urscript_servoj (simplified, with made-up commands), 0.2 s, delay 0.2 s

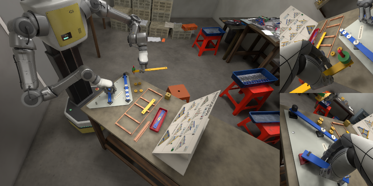R joints 19 33 -55 128 17 -73 29, 463 -51 37, 1 1 -100, 73 68 2, 18, tips 16 32 134, 26 66 136, 7 67 135, -11 46 60. L joints 26 59 -41 126 52 -59 15, 549 224 108, 0 0 -100, -70 71 0, 16, tips 16 -32 134, 26 -65 135, 6 -65 135, -11 -47 61. Torso joints 722. Base. Camera 1032 -496 822, -37 55 -75, 81 58 3
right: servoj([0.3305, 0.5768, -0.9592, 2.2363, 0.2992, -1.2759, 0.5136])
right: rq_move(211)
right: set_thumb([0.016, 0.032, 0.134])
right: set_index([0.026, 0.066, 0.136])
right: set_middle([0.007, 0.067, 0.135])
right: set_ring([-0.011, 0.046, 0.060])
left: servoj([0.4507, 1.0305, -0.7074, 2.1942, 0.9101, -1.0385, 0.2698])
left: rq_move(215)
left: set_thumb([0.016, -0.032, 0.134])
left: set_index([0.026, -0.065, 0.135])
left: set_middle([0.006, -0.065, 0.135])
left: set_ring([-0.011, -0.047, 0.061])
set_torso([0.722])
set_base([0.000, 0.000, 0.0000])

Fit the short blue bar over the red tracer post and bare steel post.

right: rq_move(203)
right: set_thumb([0.015, 0.031, 0.134])
right: set_index([0.026, 0.068, 0.136])
right: set_middle([0.007, 0.070, 0.135])
right: set_ring([-0.011, 0.045, 0.061])
left: rq_move(251)
left: set_thumb([0.012, -0.048, 0.130])
left: set_index([0.024, -0.057, 0.132])
left: set_middle([0.006, -0.058, 0.133])
set_base([0.000, 0.000, 0.0001])
